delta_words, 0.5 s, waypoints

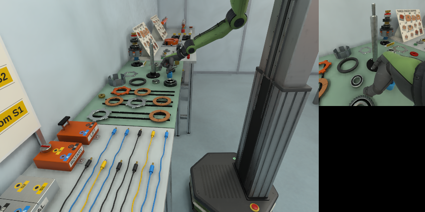R 12 433 1187, -48 81 -33, -56 1 83, 44, tips 15 7 124, 15 86 125, 6 44 74, -10 40 66. Base. Camera 1303, -2 51 86, 100 4 0

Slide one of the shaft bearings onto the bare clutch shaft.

R left 51 down 49 near 36 ccw 1 close 1t500500500i500500500m500500500r500500501 B500500500
